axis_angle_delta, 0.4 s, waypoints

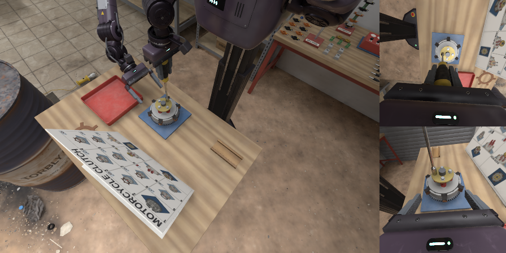R 337 -177 936, 0 84 -54, 100 -1 0, 110. L 317 -88 1101, 0 -2 -100, 100 -1 0, 29. Base. Camera 611 255 1539, -38 -28 -88, -65 76 4

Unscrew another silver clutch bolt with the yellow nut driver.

right position: 0.0 -0.1 0.0
left position: -0.2 -0.1 0.1; rotation: 0.00 0.01 1.00 54.6; gripper: 0.0
base: 0.0 0.0 0.0
